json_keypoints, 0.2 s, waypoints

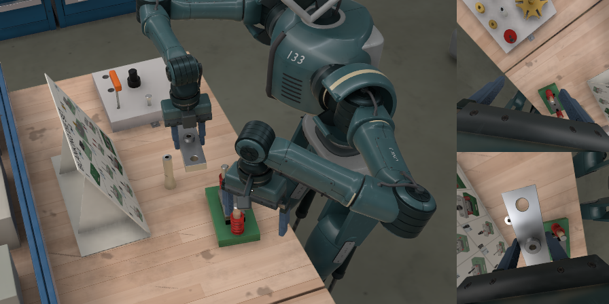R 368 4 169, 0 0 -100, -99 14 0, 50. L 338 360 243, -1 -2 -100, 66 -75 1, 110. Base. Camera 708 1308 1343, -24 -70 -67, -94 34 -3
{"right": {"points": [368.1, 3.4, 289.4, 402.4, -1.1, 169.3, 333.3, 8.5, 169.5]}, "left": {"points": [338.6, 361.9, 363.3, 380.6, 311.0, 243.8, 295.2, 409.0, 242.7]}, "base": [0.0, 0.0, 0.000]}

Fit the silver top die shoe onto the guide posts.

{"right": {"points": [344.2, 50.5, 285.3, 373.8, 47.1, 165.2, 314.6, 55.6, 165.3]}, "left": {"points": [338.4, 362.2, 363.2, 380.4, 311.2, 243.9, 295.0, 409.1, 242.6]}}
